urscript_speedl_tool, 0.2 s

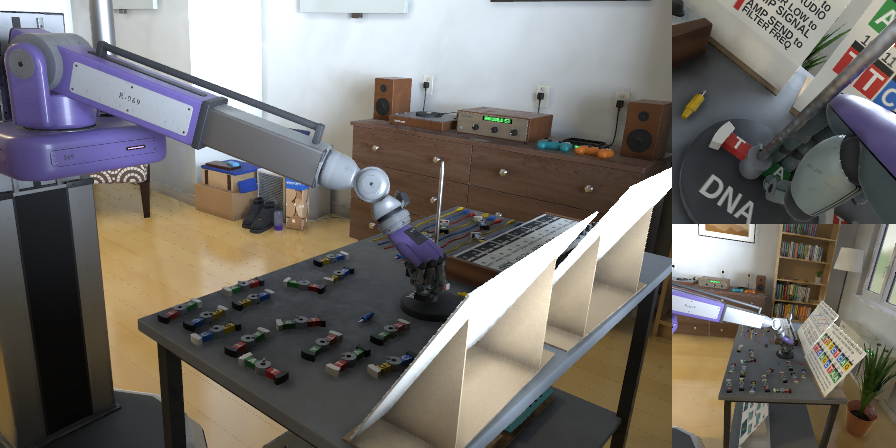R 189 479 1072, 8 99 7, 78 -2 -62, 12, tips 16 34 122, 23 61 122, 6 61 122, -8 28 65, -17 31 57. Base. Camera 525, 1 31 95, 100 -3 0

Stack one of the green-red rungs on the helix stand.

speedl(in_tool([0.001, 0.000, -0.005, 0.00, 0.00, 0.00]), a=5)
rq_move(219)
set_thumb([-0.002, -0.006, 0.001])
set_index([0.000, 0.007, 0.001])
set_middle([-0.003, 0.005, 0.001])
set_ring([0.000, 0.000, 0.000])
set_little([0.000, 0.000, 0.000])
set_base([0.000, 0.000, 0.00])
